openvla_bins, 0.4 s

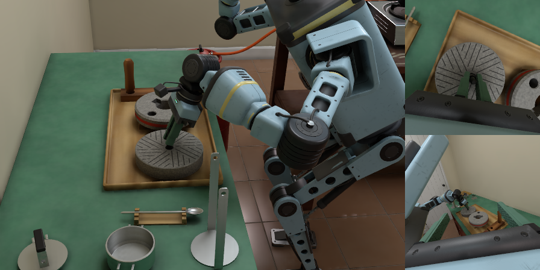R 56 -526 1574, -41 55 -72, -91 -29 30, 110. L -86 8 1280, -40 81 42, -26 -54 80, 15. Camera 795, 3 -83 -55

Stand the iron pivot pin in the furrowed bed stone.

128 128 128 128 128 128 255 128 139 135 128 128 128 0
